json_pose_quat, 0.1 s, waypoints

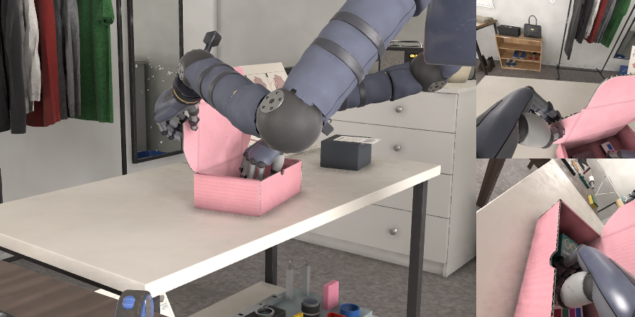R 531 35 17, 18 -4 -98, 8 100 -3, 2, tips 14 37 124, 21 51 124, 4 56 125, -12 56 122, -27 58 109. L 582 216 189, 20 -67 -72, -96 -28 -1, 1, tips 15 -38 125, 21 -54 127, 4 -55 126, -13 -57 121, -28 -54 109. Base. Camera -441 1198 413, 66 -73 -21, -74 -67 0
{"right": {"position": [0.531, 0.035, 0.017], "rotation": [0.093, 0.040, 0.995, -0.018], "gripper": 0.002, "thumb": [0.014, 0.037, 0.124], "index": [0.021, 0.051, 0.124], "middle": [0.004, 0.056, 0.125], "ring": [-0.012, 0.056, 0.122], "little": [-0.027, 0.058, 0.109]}, "left": {"position": [0.582, 0.216, 0.189], "rotation": [0.224, 0.741, -0.556, 0.303], "gripper": 0.001, "thumb": [0.015, -0.038, 0.125], "index": [0.021, -0.054, 0.127], "middle": [0.004, -0.055, 0.126], "ring": [-0.013, -0.057, 0.121], "little": [-0.028, -0.054, 0.109]}, "base": [0.000, 0.000, 0.000]}

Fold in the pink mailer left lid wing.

{"right": {"position": [0.529, 0.033, 0.002], "rotation": [0.082, 0.045, 0.995, -0.021], "gripper": 0.006, "thumb": [0.015, 0.038, 0.124], "index": [0.022, 0.062, 0.127], "middle": [0.003, 0.057, 0.125], "ring": [-0.012, 0.057, 0.122], "little": [-0.028, 0.059, 0.109]}, "left": {"position": [0.576, 0.211, 0.187], "rotation": [0.191, 0.798, -0.470, 0.326], "gripper": 0.000, "thumb": [0.017, -0.059, 0.116], "index": [0.020, -0.041, 0.121], "middle": [0.005, -0.050, 0.123], "ring": [-0.012, -0.055, 0.121], "little": [-0.027, -0.050, 0.109]}, "base": [0.000, 0.000, 0.001]}
